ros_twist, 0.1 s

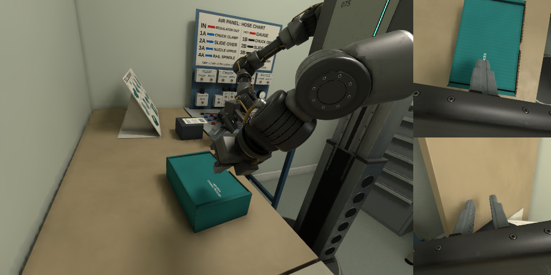R 521 -154 58, 73 25 -64, 60 23 77, 26. L 621 215 143, 21 -58 -79, -98 -18 -12, 0. Base. Camera 768 578 394, -26 -87 -41, -96 25 10

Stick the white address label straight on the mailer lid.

right_twist: {linear: {x: 0.012, y: -0.101, z: 0.102}, angular: {x: -0.31, y: -0.97, z: 0.15}}
right_gripper: {position: 0.026}
left_twist: {linear: {x: 0.061, y: -0.016, z: 0.000}, angular: {x: -0.03, y: 0.24, z: 0.07}}
left_gripper: {position: 0.000}
cmd_vel: {linear: {x: 0.000, y: 0.000}, angular: {z: 0.00}}
